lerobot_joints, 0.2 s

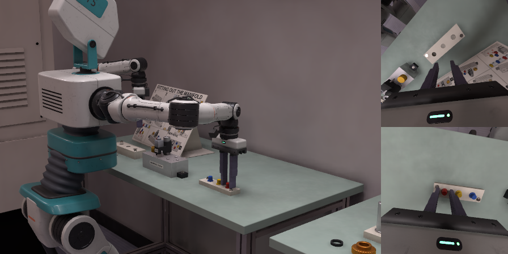R joints 119 83 -126 109 -89 82 24, 380 -438 853, 0 0 -100, -2 100 0, 32. L joints 95 45 -82 112 98 -100 -144, 412 180 956, 0 0 -100, 52 85 0, 38. Torso joints 311. Base. Camera -839 -1777 1462, 60 77 -22, 79 -62 0
{"right_j1.pos": 119.0, "right_j2.pos": 83.0, "right_j3.pos": -125.8, "right_j4.pos": 109.4, "right_j5.pos": -89.2, "right_j6.pos": 82.4, "right_j7.pos": 24.3, "right_grip.pos": 25, "left_j1.pos": 95.4, "left_j2.pos": 44.8, "left_j3.pos": -81.6, "left_j4.pos": 111.6, "left_j5.pos": 98.1, "left_j6.pos": -100.0, "left_j7.pos": -143.7, "left_grip.pos": 30, "t1.pos": 311.5, "forward.pos": 0.0, "left.pos": 0.0, "turn_left.pos": 0.0}

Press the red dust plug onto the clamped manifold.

{"right_j1.pos": 118.8, "right_j2.pos": 83.0, "right_j3.pos": -126.0, "right_j4.pos": 109.4, "right_j5.pos": -89.3, "right_j6.pos": 82.1, "right_j7.pos": 24.3, "right_grip.pos": 0, "left_j1.pos": 95.4, "left_j2.pos": 44.7, "left_j3.pos": -81.6, "left_j4.pos": 111.5, "left_j5.pos": 98.1, "left_j6.pos": -100.0, "left_j7.pos": -143.8, "left_grip.pos": 30, "t1.pos": 311.3, "forward.pos": 0.1, "left.pos": 0.1, "turn_left.pos": 0.0}
